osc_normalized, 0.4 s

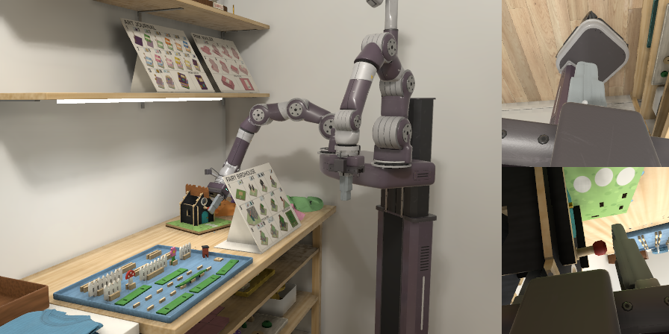R 530 -420 80, 62 33 -71, -46 89 1, 54. L 300 299 252, 0 0 -100, 48 -88 0, 0. Base. Camera 1087 1586 550, -35 -93 -14, -94 35 -1

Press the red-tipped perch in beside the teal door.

[0.034, 0.019, -0.036, 0.000, 0.000, 0.000, -0.14, -0.002, 0.001, 0.000, 0.000, 0.000, 0.000, 1.00, 0.000, 0.000, 0.000]
